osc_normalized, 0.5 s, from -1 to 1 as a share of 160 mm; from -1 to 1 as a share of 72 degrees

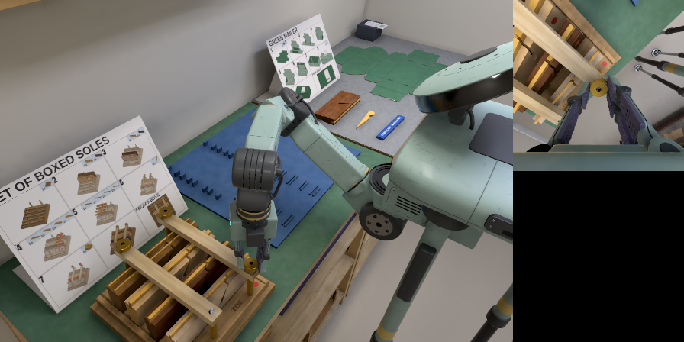R 385 366 170, 1 0 -100, -72 -69 0, 28. Base. Camera 92 779 831, 44 -63 -64, -80 -59 3

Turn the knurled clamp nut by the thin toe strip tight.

[0.000, 0.000, 0.000, 0.000, 0.000, -0.002, 0.28, 0.000, 0.000, 0.000]
